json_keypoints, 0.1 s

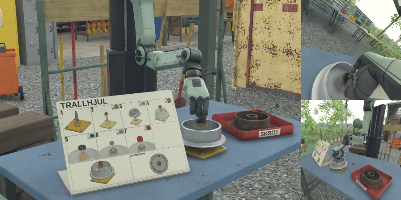R 591 98 127, 3 -2 -100, 98 -19 3, 13, tips 22 34 129, 23 79 131, 8 53 88, -14 49 78. Base. Camera 2029 -529 614, -93 27 -25, 28 96 0
{"arm": {"points": [587.6, 99.8, 247.4, 574.8, 101.0, 126.9, 607.0, 94.8, 127.9], "thumb": [21.9, 33.9, 128.6], "index": [23.1, 78.9, 130.7], "middle": [8.2, 52.8, 88.2], "ring": [-13.5, 48.5, 78.2]}, "base": [0.0, 0.0, 0.000]}

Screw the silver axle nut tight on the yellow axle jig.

{"arm": {"points": [587.7, 97.9, 247.2, 575.3, 97.3, 126.7, 608.4, 99.0, 127.9], "thumb": [22.0, 33.8, 127.9], "index": [23.4, 78.1, 130.6], "middle": [8.1, 52.7, 89.3], "ring": [-13.5, 48.6, 79.6]}}
